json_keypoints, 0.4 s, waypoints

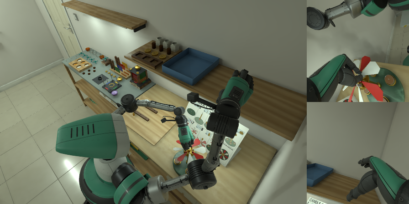R 465 -303 711, 63 44 -64, 73 -5 68, 96, tips 15 -12 123, 21 106 124, 4 106 125, -13 107 122, -28 104 102. L 418 -170 202, 2 -23 -97, 62 77 -17, 0, tips 16 -37 124, 17 -51 125, 6 -44 67, -10 -42 59, -22 -41 53. Base. Camera -23 -514 1133, 43 58 -70, 75 -66 -9
{"right": {"points": [389.8, -355.7, 787.4, 423.0, -299.9, 671.0, 507.4, -305.2, 750.3], "thumb": [15.0, -12.0, 123.1], "index": [21.1, 105.7, 124.2], "middle": [4.0, 106.4, 125.3], "ring": [-12.5, 106.7, 121.6], "little": [-28.2, 104.4, 102.2]}, "left": {"points": [416.3, -143.3, 319.4, 424.3, -162.7, 200.8, 411.9, -178.0, 204.2], "thumb": [15.8, -37.1, 124.3], "index": [16.7, -51.2, 125.4], "middle": [6.3, -43.8, 66.8], "ring": [-10.4, -41.8, 59.0], "little": [-21.8, -40.6, 53.4]}, "base": [0.0, 0.0, 0.000]}

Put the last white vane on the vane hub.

{"right": {"index": [21.1, 105.6, 124.3], "middle": [3.9, 106.3, 125.3], "ring": [-12.6, 106.7, 121.6]}, "left": {"points": [413.3, -144.7, 316.3, 424.0, -162.8, 197.7, 411.4, -178.0, 200.6], "thumb": [16.9, -45.0, 121.8], "index": [17.1, -46.3, 124.0], "middle": [6.3, -43.8, 66.7], "ring": [-10.6, -42.0, 59.1], "little": [-21.5, -40.6, 53.3]}, "base": [0.1, 0.1, 0.000]}
